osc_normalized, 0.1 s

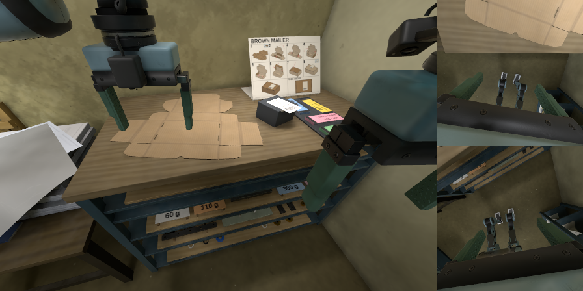R 327 -163 204, 0 0 -100, 0 -100 0, 110. L 487 109 202, 0 0 -100, 0 -100 0, 110. Base. Head -1 40. Camera 236 -1 353, 77 -1 -64, -2 -100 0

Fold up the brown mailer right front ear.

[0.000, 0.000, 0.000, 0.000, 0.000, 0.000, -1.00, 0.000, 0.000, 0.000, 0.000, 0.000, 0.000, -1.00, 0.023, -0.007, 0.003, 0.000, 0.000]
